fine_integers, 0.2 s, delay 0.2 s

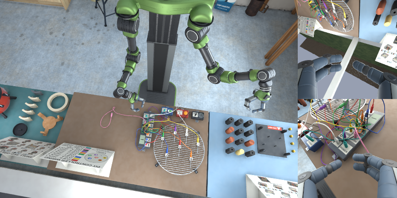R 452 -97 937, 46 54 -71, 71 -70 -7, 23, tips 0 -21 129, 12 20 130, -12 19 130. L 503 611 1289, 72 -43 -55, 26 90 -36, 22, tips 0 20 129, 12 -19 131, -12 -19 130. Base. Camera 998 55 2389, -40 -6 -91, -14 99 0
45166,-9652,93691,-24230,-9724,-9597,2291,0,-2052,12946,1151,1952,13045,-1152,1946,13048,50337,61126,128872,1055,22068,-5647,2210,0,2012,12922,1151,-1911,13080,-1151,-1906,13029,0,0,0

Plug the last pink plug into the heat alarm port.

45431,-9977,93533,-24198,-9699,-9586,2275,0,-2058,12947,1151,1928,13032,-1151,1921,13035,50696,60665,128947,1056,22086,-5630,2210,0,2014,12929,1152,-1969,13041,-1152,-1901,13029,-6,79,-8
